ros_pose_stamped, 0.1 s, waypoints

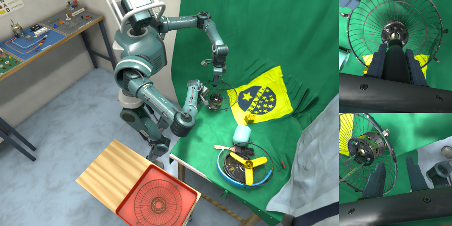R 382 -61 895, 28 30 -91, -62 -67 -41, 35. L 449 43 978, 0 0 -100, 5 100 0, 29. Base. Camera 328 -888 1820, -11 61 -78, 99 14 -4
right_pose: {position: {x: 0.3823, y: -0.0612, z: 0.8953}, orientation: {x: -0.911, y: 0.355, z: -0.076, w: 0.195}}
right_gripper: {position: 0.0345}
left_pose: {position: {x: 0.4486, y: 0.0433, z: 0.9779}, orientation: {x: 0.027, y: 1.000, z: -0.002, w: 0.000}}
left_gripper: {position: 0.0294}
base: {forward: 0.0000, left: 0.0000, turn_left: 0.000}

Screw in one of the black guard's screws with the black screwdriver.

right_pose: {position: {x: 0.3833, y: -0.0606, z: 0.8957}, orientation: {x: -0.911, y: 0.356, z: -0.075, w: 0.195}}
left_pose: {position: {x: 0.4486, y: 0.0432, z: 0.9796}, orientation: {x: -0.228, y: 0.974, z: -0.004, w: -0.003}}
left_gripper: {position: 0.0000}
base: {forward: 0.0003, left: -0.0002, turn_left: 0.000}
